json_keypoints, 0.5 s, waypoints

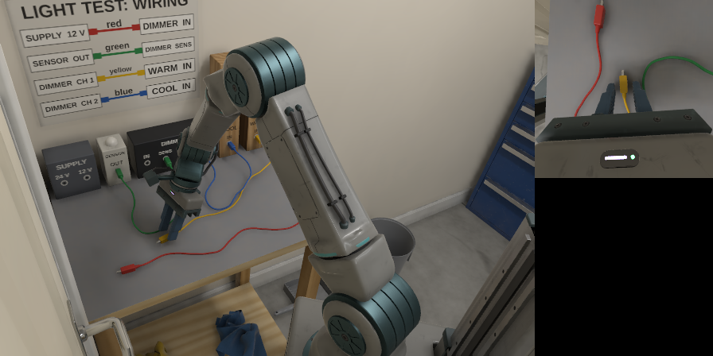R 489 -260 876, 23 30 -93, 80 -60 0, 28. Base. Camera 183 407 1616, 10 -78 -62, -98 -19 8
{"arm": {"points": [461.6, -296.3, 987.2, 469.8, -245.3, 876.3, 508.0, -274.2, 876.2]}, "base": [0.0, 0.0, 0.000]}

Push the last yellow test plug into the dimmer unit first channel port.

{"arm": {"points": [462.2, -295.2, 975.8, 470.0, -245.1, 864.4, 507.8, -274.5, 864.1]}, "base": [0.2, 0.0, 0.000]}
